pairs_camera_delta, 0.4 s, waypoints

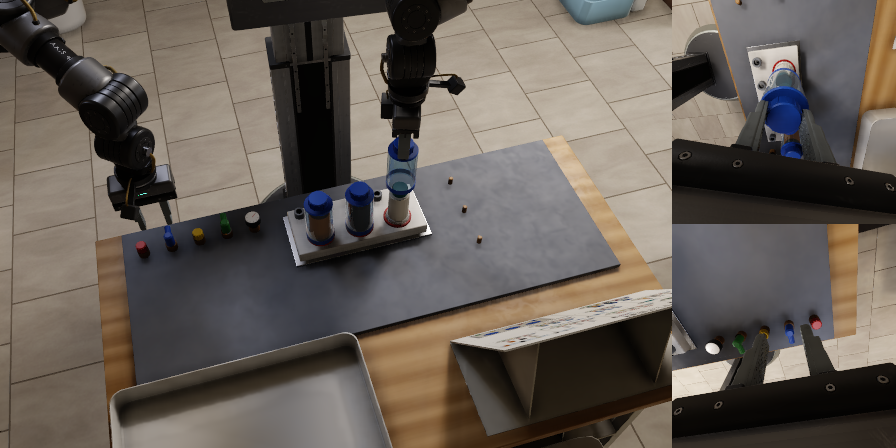R -342 -8 1271, 2 59 80, -97 22 -14, 38. L 127 -150 1255, 3 59 81, -9 81 -58, 37. Base. Camera 1200, -3 -59 -81

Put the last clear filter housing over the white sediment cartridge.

R: position x=+0 y=+0 z=+0 | L: position x=+1 y=+25 z=+35 grip=-9
